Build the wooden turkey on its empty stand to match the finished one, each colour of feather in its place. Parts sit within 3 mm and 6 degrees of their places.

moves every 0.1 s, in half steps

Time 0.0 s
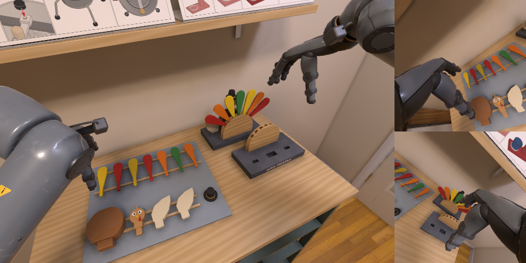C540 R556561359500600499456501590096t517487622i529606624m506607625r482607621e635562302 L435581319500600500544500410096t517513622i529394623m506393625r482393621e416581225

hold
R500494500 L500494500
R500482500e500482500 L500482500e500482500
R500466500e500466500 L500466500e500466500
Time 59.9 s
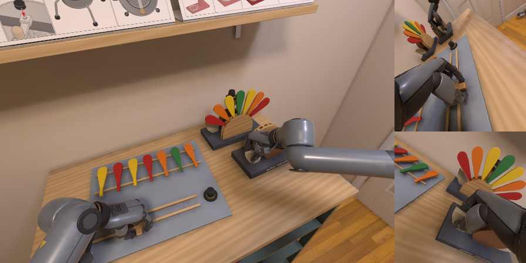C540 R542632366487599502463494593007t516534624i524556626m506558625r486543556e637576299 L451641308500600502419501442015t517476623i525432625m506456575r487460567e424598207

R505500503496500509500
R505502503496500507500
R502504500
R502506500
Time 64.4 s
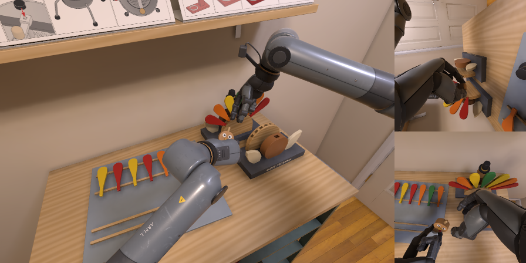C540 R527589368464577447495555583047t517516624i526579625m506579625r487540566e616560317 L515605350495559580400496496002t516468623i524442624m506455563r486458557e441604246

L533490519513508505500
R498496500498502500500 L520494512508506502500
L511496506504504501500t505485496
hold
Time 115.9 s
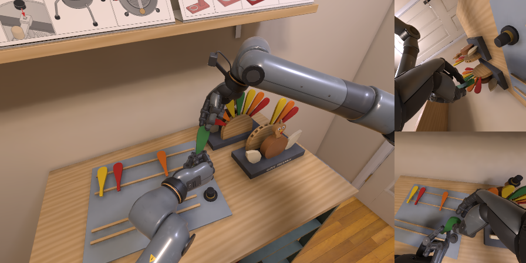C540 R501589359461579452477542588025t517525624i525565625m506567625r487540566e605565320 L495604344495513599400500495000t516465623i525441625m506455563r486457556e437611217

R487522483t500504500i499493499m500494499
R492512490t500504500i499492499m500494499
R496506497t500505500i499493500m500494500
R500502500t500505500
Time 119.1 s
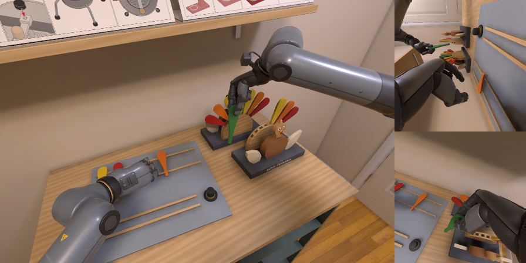C540 R526585375477594476470517594003t517534624i524553625m506554624r487542556e620559316 L450617342483559579406514469016t517476623i526431625m506456575r487460567e420590211

R556486536522492492500 L403512513476488489500
R559488532522492492500 L403512513476490489500
R561490529520492492500m500496498r500501500 L406514511478490489500
R562490527518492493500 L404514511478488489500
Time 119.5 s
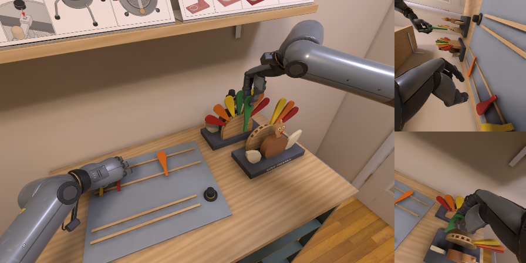C540 R539583383483598490464503593003t517534624i524553625m506554624r487542556e627557311 L429621345483573566410516459016t517476623i526431625m506456575r487460567e417585217

R562490525518494493500e536484475 L406516511476488489500
R565488523516496493500e536478473 L416526511474488489500
R563488521511496494500 L431536510474488489500
R552496517507496497500 L458542506478488489500
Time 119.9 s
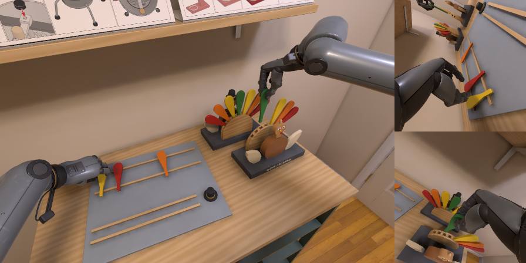C540 R553580388488599501460495592003t517534624i524553625m506554624r486543556e634553306 L410627347485585550415515449016t517476623i526431625m506456575r487460567e418583228

R538504514504498499500 L483540503481490492500
R523514507 L496534501487492495500
R508518502 L500526500490494498500
R500514500 L500514500494496499500
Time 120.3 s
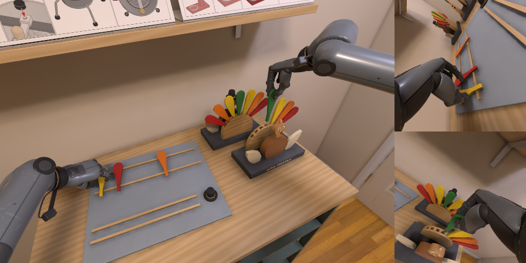C540 R558583390489599503459493591003t517534624i524553625m506554624r486543556e637553303 L408634347486591539419513442016t517476623i526431625m506456575r487460567e420583233

R498508500 L500506500
L500504500498500500500
hold
hold
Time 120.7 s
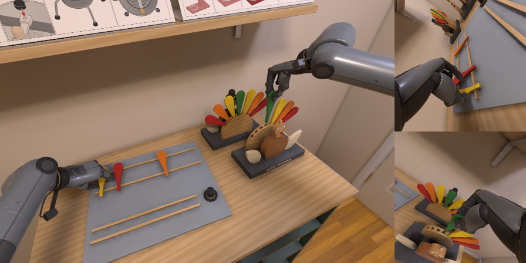C540 R558584390489599503459493591003t517534624i524553625m506554624r486543556e637553303 L408636347487592537420512442016t517476623i526431625m506456575r487460567e420583234

Lt500498501i500502500
R500502502498500500500 L498502502t500497500i499505499r500500499
R500506502496502501500 L495506503t500499500i500502500r500500499
R499508504494502501500 L495510503502502500500r500501500
R499508504494502501500 L495510503r500500501
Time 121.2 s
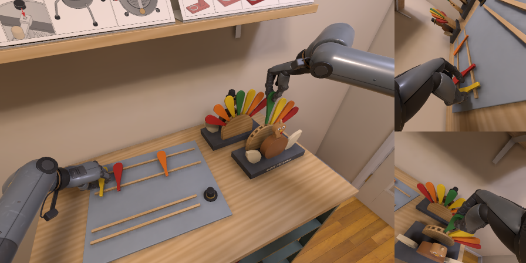C540 R558585391489599500460496592003t517534624i524553625m506554624r486543556e636554304 L407637347487592538419512442013t517475623i525434625m506456575r487460566e421584235

R500508502 L495508503i500499500
R500510500 L498506502
R500510500 L498508500
R500510500 L500508500
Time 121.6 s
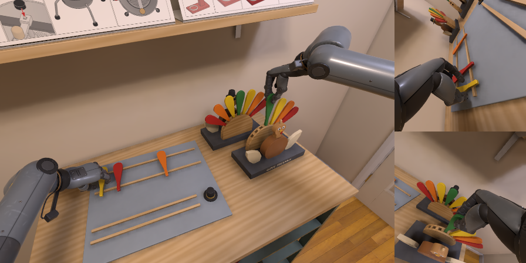C540 R558587391488599498461497592003t517534624i524553625m506554624r486543556e636555305 L406639348487591538419512442014t517475623i525433625m506456575r487460567e422585236

R500510500 L500508500
R500512500 L500508500
R500512500t503515495m500497499 L500510500
R500510498 L500508500
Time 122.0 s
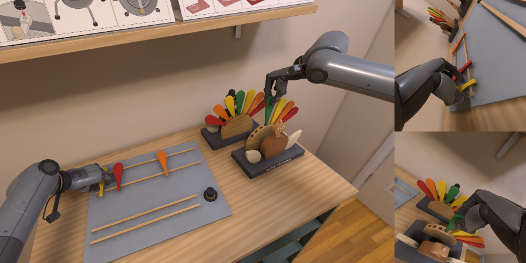C540 R558590391488599498461497592003t517534624i524553625m506554624r486543556e636556304 L407641348487591538419513442014t517475623i525433625m506456575r487460567e422585236

R500510498
R500510500
R500512500 L500500498
R500512500
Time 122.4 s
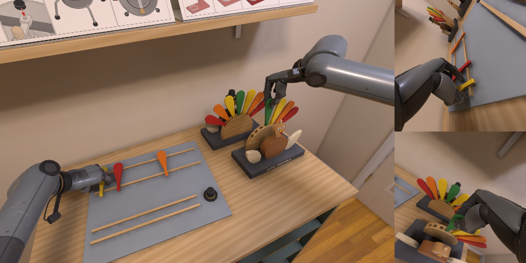C540 R558592391488599498461497592003t517534624i524553625m506555624r486543556e636557304 L407641348487591538419512442014t517475623i525433625m506456575r487460567e422586236

R500510500
R500506500
R500506500
R500506498
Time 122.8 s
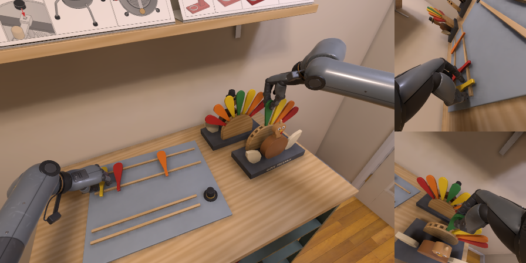C540 R558593391488599499461496592003t517534624i524553625m506554624r486543556e636557304 L407641348487591538419512442014t517475623i525433625m506456575r487460567e422586236

hold
hold
hold
Rt501507498i500495498m500498499 L502500502t500495500i499505500
R500504500t500499500i500499500m500499500
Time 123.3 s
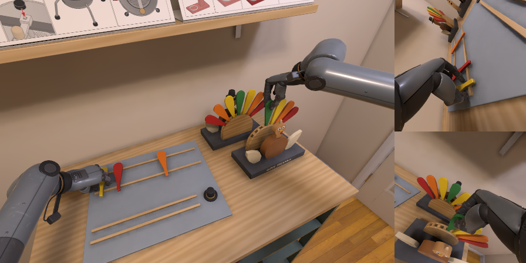C540 R558593391488599499461496592003t517534623i524553625m506555624r486543556e636557304 L407641348487591538419512442013t517474623i525433625m506456575r487460567e422586236

Ri500501500m500501500 Li499506500
Rt500499500i500502500m500502500 Lt500496500i499506500
Rt500499500i500504500m500503500 Lt500496500i499506500
Rt500498500i500503500m500503500 Li499506500
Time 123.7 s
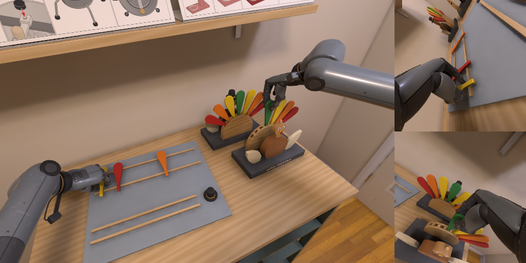C540 R558594391488599498461497592008t517532624i524556626m506557624r486543556e636557304 L407641348487591538419512442004t517469624i525441625m506456575r487460567e422586236

Rt500492500i501513500m500509500r500499504 Lt501500500i500502499
Rt500487500i502518500m500514500r500499505 Lt501494498i500507497m500500499r500500498
Rt500488500i501515499m500514500r500499505 Lt502487496i499513494m500500497r500500497
Rt500494500r500499505 Lt502483494i499516493
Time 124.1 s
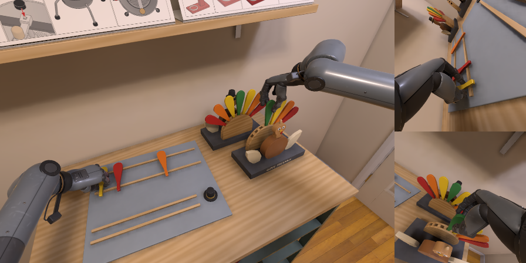C540 R558594391488599498461497592033t516521624i526572626m506570625r487542561e636557304 L407641348487591538419512442002t517468623i524443625m506456574r487460566e422586236

Ri500502499r500499505 Lm500500497r500500497
Rr500499504 Lm500500497r500500497
Lm500500497r500500497
R502496500 L500496500502502500500i499516494m500500497r500500497
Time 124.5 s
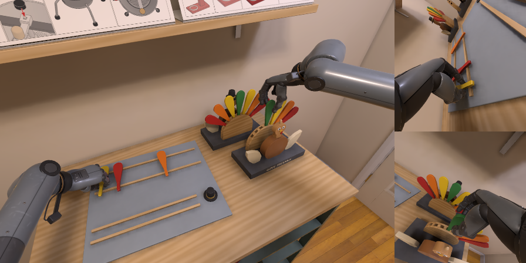C540 R558594391488599498461497592038t516519624i526574625m506573625r487540566e636557304 L407641348487591538419512442000t515466622i524443624m506456570r487460562e422586236

R502484500r500500501 L500478500506504501500m500500497r500500497
R498470500 L502458498509506504500
R482460490494504501500 L517438495516510509500i499516493m500500497r500499497
R461460480487506503500 L536430495522512513500
